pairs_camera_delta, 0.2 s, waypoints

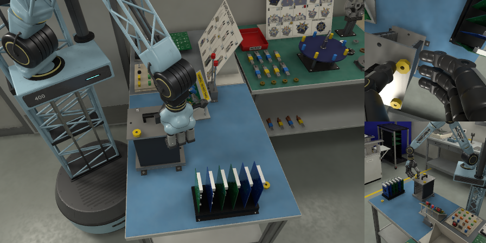R -18 54 889, 0 58 82, 35 77 -54, 44, tips 0 -70 175, 30 -3 169, 0 -3 168, -30 -3 168. Base. Camera 928, -4 -66 -75

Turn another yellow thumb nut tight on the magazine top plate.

position x=+19 y=+5 z=-5 rotation rx=+0.1 ry=+0.4 rz=+0.6 grip=-1 thumb thumb_x=+0 thumb_y=+2 thumb_z=+1 index index_x=+0 index_y=+0 index_z=+0 middle middle_x=+0 middle_y=+0 middle_z=+0 ring ring_x=+0 ring_y=+0 ring_z=+0 | base forward=+0 left=+0 turn_left=+0.0
